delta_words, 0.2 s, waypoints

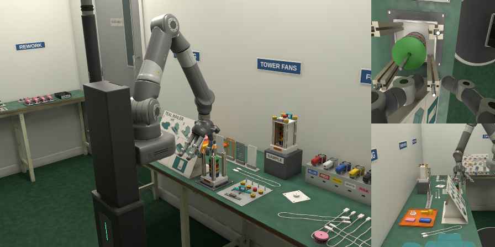R 60 717 1737, -5 100 -3, -77 -6 -63, 26, tips 0 -26 176, 30 121 160, 0 23 178, -30 123 159. Base. Camera 881, -1 31 95, 100 4 0

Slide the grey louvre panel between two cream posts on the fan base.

R close 1t500500500i500504497m500500500r500502498 B500500500
